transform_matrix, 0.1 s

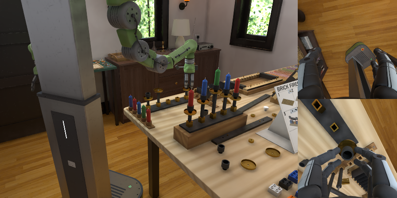R 555 -380 113, 0 -1 -100, 94 34 0, 33, tips 18 -24 146, 18 25 146, -18 24 147, -18 -25 147. L 129 464 128, 0 0 -100, 70 -71 0, 126, tips 18 74 147, 18 -74 147, -18 -74 147, -18 74 147. Base. Camera -778 -719 599, 83 39 -40, 42 -91 -2
right matrix: -0.342 0.940 0.001 0.555 0.940 0.342 -0.011 -0.380 -0.010 -0.003 -1.000 0.113; gripper: 0.033; thumb: 0.018 -0.024 0.146; index: 0.018 0.025 0.146; middle: -0.018 0.024 0.147; ring: -0.018 -0.025 0.147
left matrix: 0.714 0.700 -0.002 0.129 0.700 -0.714 0.000 0.464 -0.001 -0.001 -1.000 0.128; gripper: 0.126; thumb: 0.018 0.074 0.147; index: 0.018 -0.074 0.147; middle: -0.018 -0.074 0.147; ring: -0.018 0.074 0.147
base: 0.000 0.000 0.000

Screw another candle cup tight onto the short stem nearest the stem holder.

right matrix: -0.754 0.656 0.005 0.556 0.656 0.754 -0.009 -0.375 -0.009 -0.003 -1.000 0.114; index: 0.018 0.024 0.146; middle: -0.018 0.025 0.147
left matrix: 0.714 0.700 -0.001 0.129 0.700 -0.714 0.001 0.464 0.000 -0.002 -1.000 0.128
